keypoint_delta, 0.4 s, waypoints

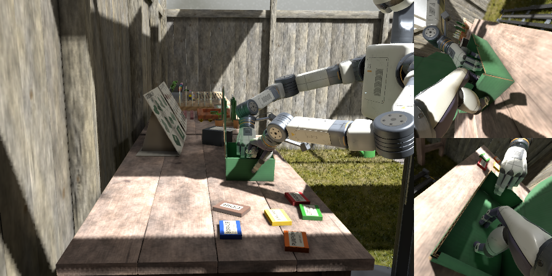R 170 411 1450, -1 100 0, -6 0 -100, 42, tips 15 19 124, 24 76 125, 6 76 125, -10 40 65, -21 39 58. L 164 383 1280, -43 89 12, -6 10 -99, 4, tips 15 -37 122, 22 -56 123, 9 -57 123, -10 -43 56, -22 -42 51. Base. Camera 428, 0 21 98, 100 0 0

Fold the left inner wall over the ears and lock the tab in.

R500513503502501504502501495t500499500i500500501m500501501r500500500l500500500 L499521504502502491502502501t499500500i500499499m499499500r500500500l501501501 B500500500
